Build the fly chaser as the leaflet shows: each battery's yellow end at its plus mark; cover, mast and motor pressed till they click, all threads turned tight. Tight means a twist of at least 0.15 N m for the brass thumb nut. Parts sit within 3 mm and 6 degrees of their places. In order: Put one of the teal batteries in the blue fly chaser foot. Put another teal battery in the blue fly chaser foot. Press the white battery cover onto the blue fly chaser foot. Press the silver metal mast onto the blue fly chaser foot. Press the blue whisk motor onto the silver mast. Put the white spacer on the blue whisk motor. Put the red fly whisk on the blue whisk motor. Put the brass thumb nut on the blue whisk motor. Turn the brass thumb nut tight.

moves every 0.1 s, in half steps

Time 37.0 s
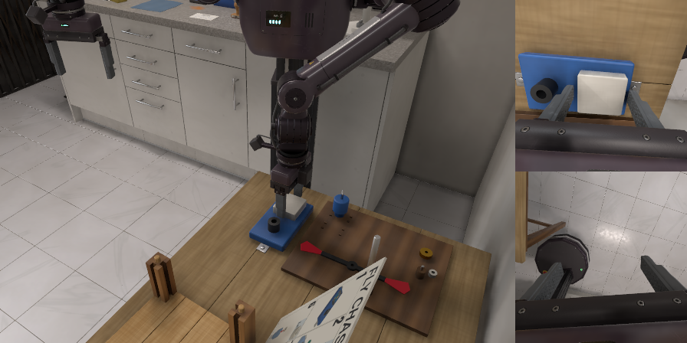C537 R404591464500600500402500519110e413508538 L519661433500600500553500585076e578547444

L506446496500498500500
L523428467500490500500
L542422434500482500500
L554426413500478500500
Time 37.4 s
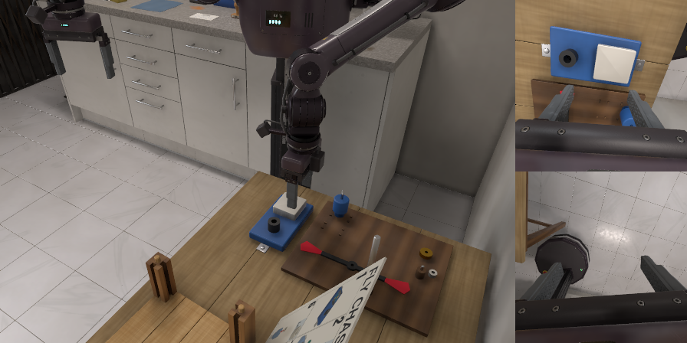C537 R404591464500600500402500519110e413508538 L525645422500600500544500590076e584538445

L558436404502474501500
L560440400500474500500
L559438402500474500500
L559438402500474500500
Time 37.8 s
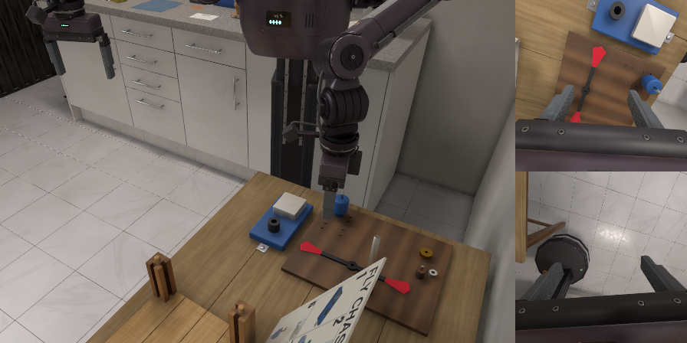C537 R404591464500600500402500519110e413508538 L538632400500600501526499597076e590534447

L559438402498474499500
L561442403498474499500
L559448407500476500500
L543474430500482500500
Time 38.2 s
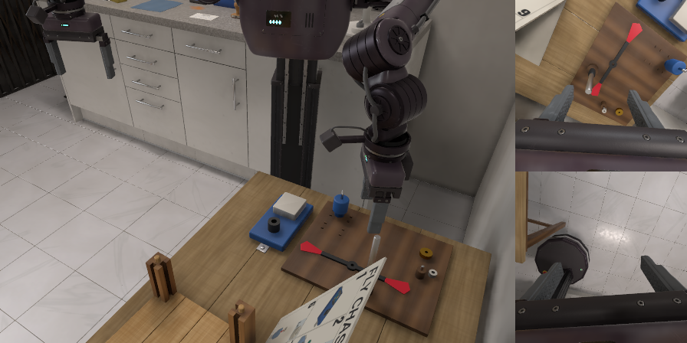C537 R404591464500600500402500519110e413508538 L549621381500600501509499600076e583533447

L525498459498488499500
L513506482
hold
L504500504
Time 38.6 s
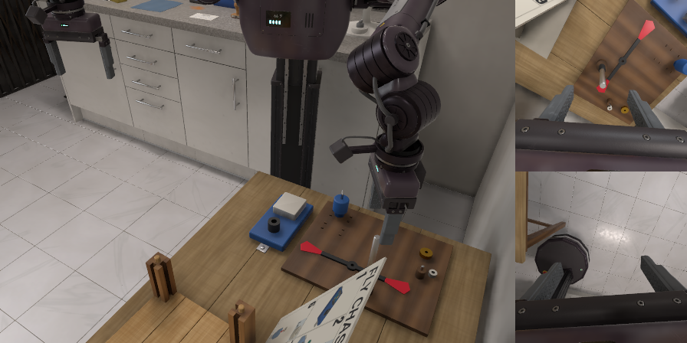C537 R404591464500600500402500519110e413508539 L552621374500600501503499600076e578536446

hold
hold
hold
L502500505
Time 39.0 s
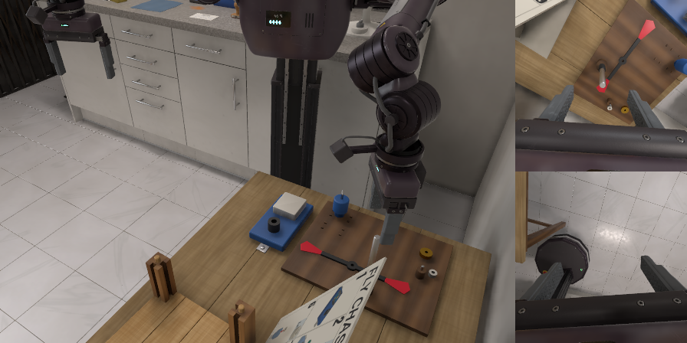C537 R404591464500600500402500519110e413508538 L552621375500600500503500600076e578536446

hold
L504500506
hold
hold
hold
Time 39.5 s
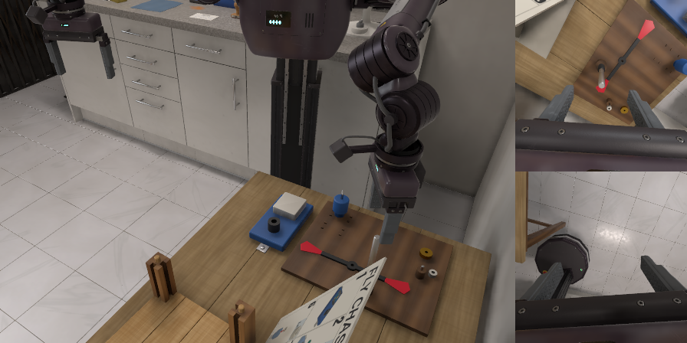C537 R404591464500600500402500519110e413508539 L552621375500600500503500600076e579536446

L504520504500500500462
L505542507
L505552507
L504548504
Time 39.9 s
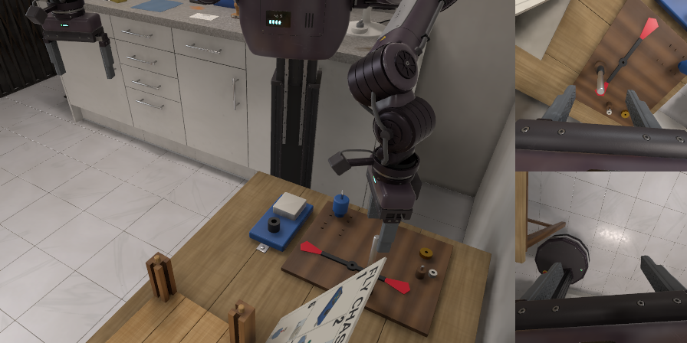C537 R404591464500600500402500519110e413508538 L552629375500600501503499600064e579540445

L503548504e495544491
L501548503e491548491
L503546504e490542493
L503540504e489534495
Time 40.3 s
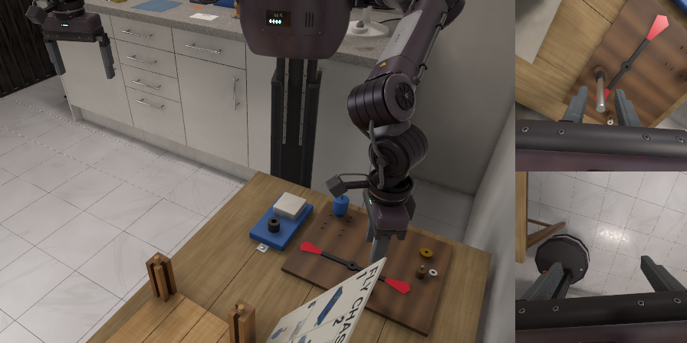C537 R404591464500600500402500519110e413508538 L552639375500600501503499600038e579548443

L503522504e491522496
hold
L503498504
hold
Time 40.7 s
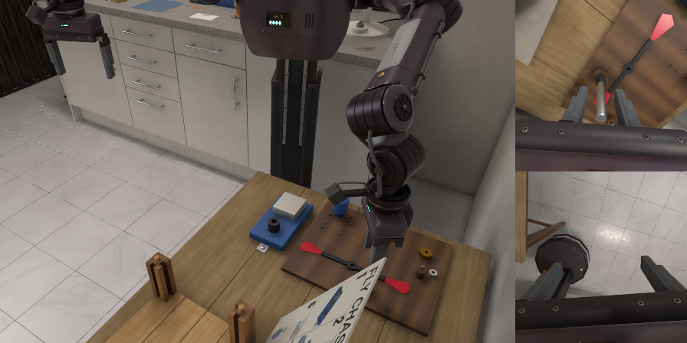C537 R404591464500600500402500519110e413508539 L552642375500600500503500600038e579550443

hold
L503500504500500500462
hold
L504498504
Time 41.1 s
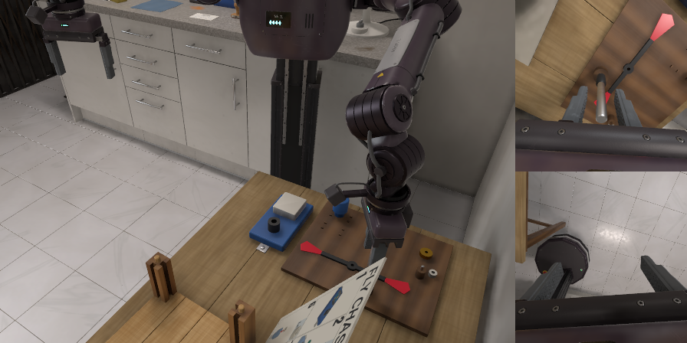C537 R404591464500600500402500519110e413508539 L552642375500600501503499600038e579550443

hold
hold
hold
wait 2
L502496505
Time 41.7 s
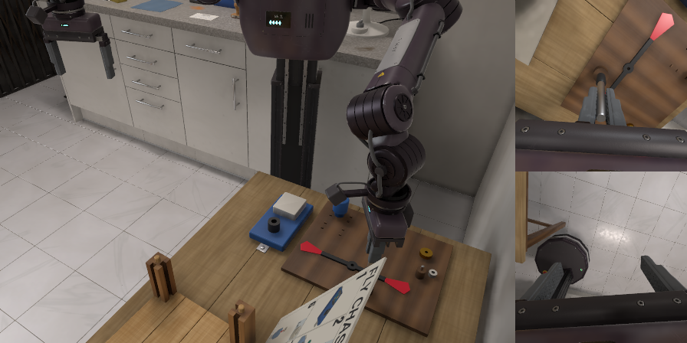C537 R404591464500600500402500519110e413508539 L553642375500600501503499600012e579550443

L502478505
L503456504
L503438504
L494434513
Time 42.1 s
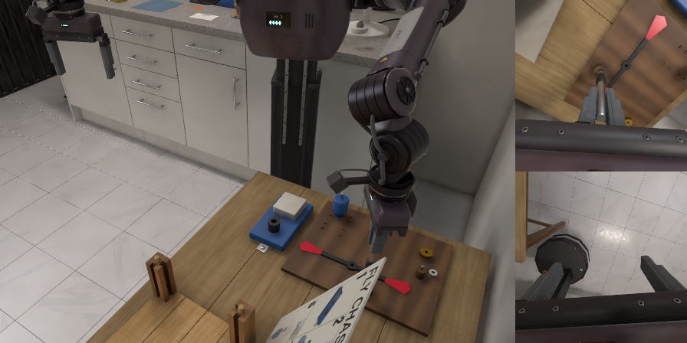C537 R404591464500600500402500519110e413508539 L552634375500600500503500600012e580545444

L464450542
L429470572
L413484586
L409490589
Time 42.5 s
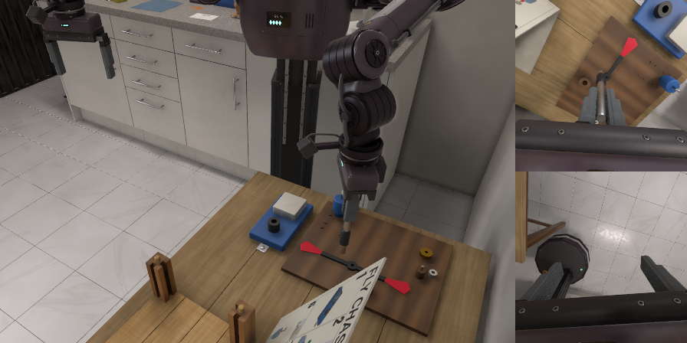C537 R404591464500600500402500519110e413508539 L539626388500600500503500600012e584538445

L409494589
L410496587e470486503
L410498587e460484505
L415502583
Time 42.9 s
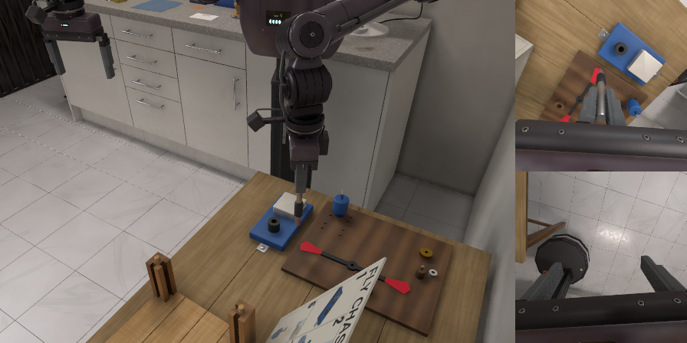C537 R404591464500600500402500519110e413508538 L518625407501600500503500600012e578534446

L439514561
L467524535
L490518515
hold
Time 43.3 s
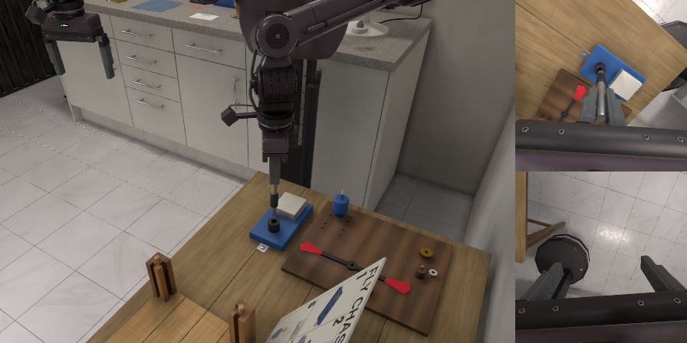C537 R404591464500600500402500519110e413508538 L509629416501600500503500600012e573537446

hold
hold
hold
hold
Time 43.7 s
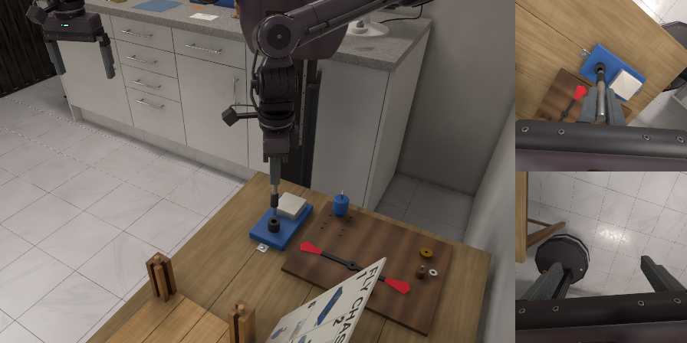C537 R404591464500600500402500519110e413508538 L509629416500600500503500600012e573537446

L503498499
hold
hold
hold
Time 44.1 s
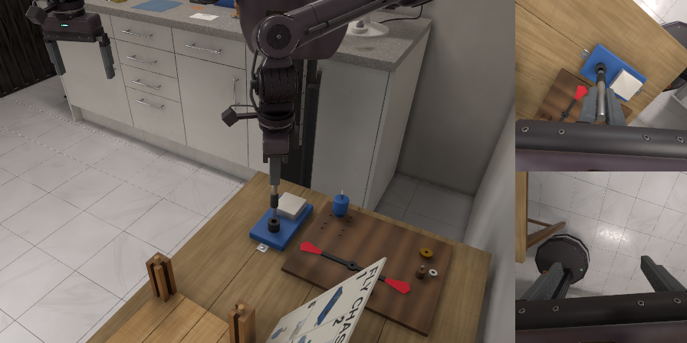C537 R404591464500600500402500519110e413508538 L509629416500600500503500600012e573537446

L502512501
L502526501
L504524502
L504514502
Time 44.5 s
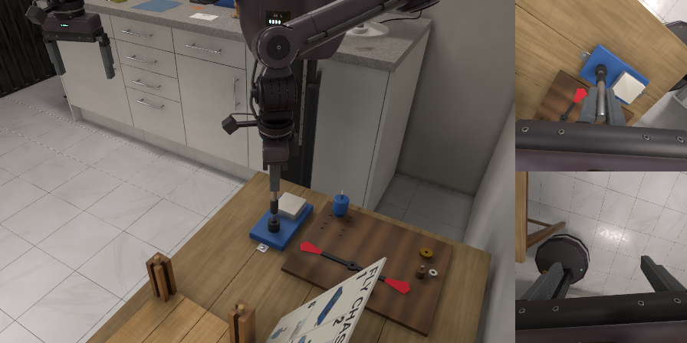C537 R404591464500600500402500519110e413508538 L509634416500600500503500600012e573539445

L504510502
L503508504
L501504503
hold
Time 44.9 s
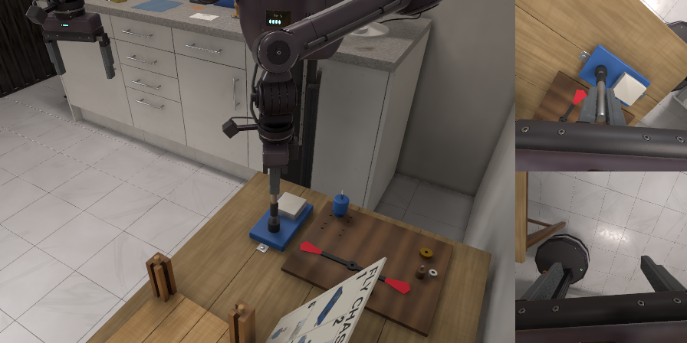C537 R404591464500600500402500519110e413508538 L509635416500600500503500600012e572540445

hold
hold
L504512502
L504524502
L502526501
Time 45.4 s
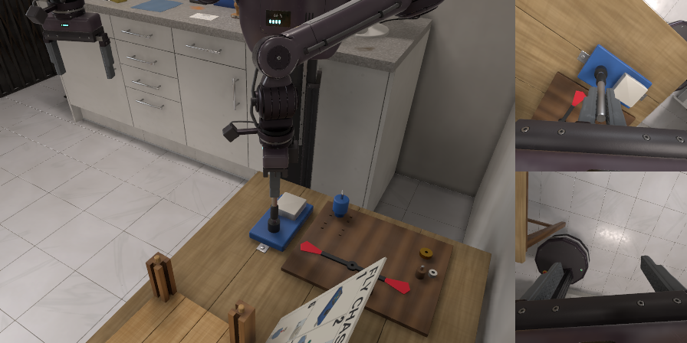C537 R404591464500600500402500519110e413508538 L509638416500600501503499600012e572542445

L502520501
L503516504
L502522501
hold
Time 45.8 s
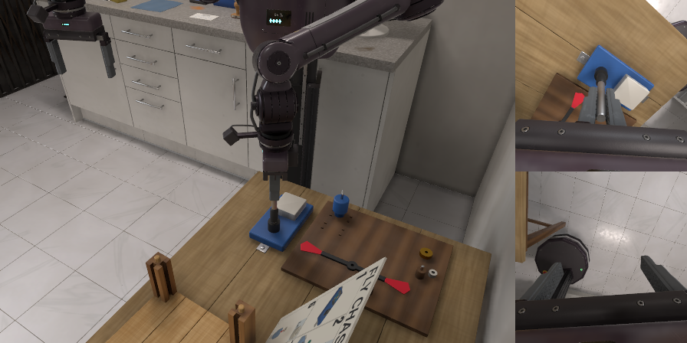C537 R405591464500600500402500519110e413508538 L509640416500600500503500600012e571543445

L502520501
L504506502
L504492502
L504488502500500500500
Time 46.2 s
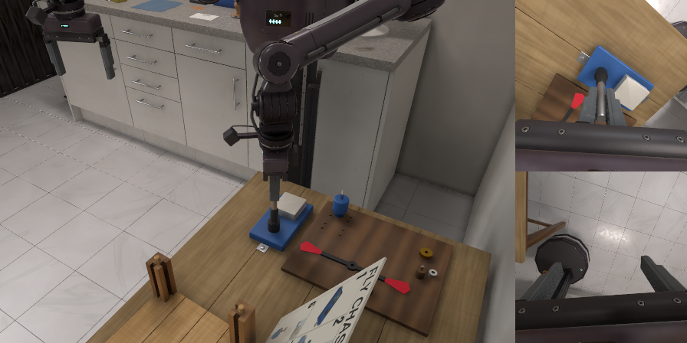C537 R404591464500600500402500519110e413508538 L509640416500600500503500600012e572543445

hold
hold
L502488501
L502488501500500500540
